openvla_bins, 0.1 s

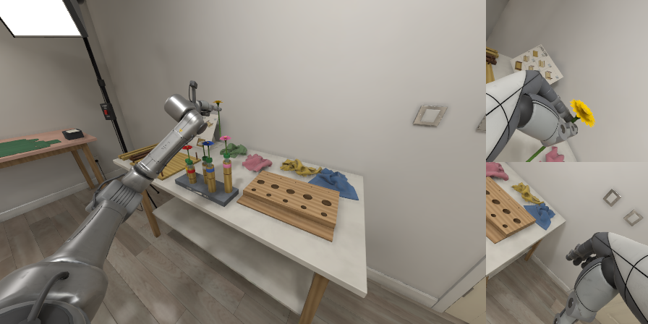R 484 85 163, 0 89 45, 36 -42 83, 104, tips 9 -10 133, 25 112 135, 7 113 135, -11 113 131. L -118 -243 745, 77 -7 63, 61 34 -72, 0, tips 17 -42 134, 17 -59 136, 7 -48 71, -11 -45 63. Base. Head 21 27. Camera 522, 0 -89 -45

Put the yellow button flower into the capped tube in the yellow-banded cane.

128 128 128 128 128 128 255 128 128 128 128 128 128 128 128 128 128 128 128 109 126 129 128 128 128 0 128 128 128 128 128 128 128 128 128 128 128 128 128 128 128 128 128
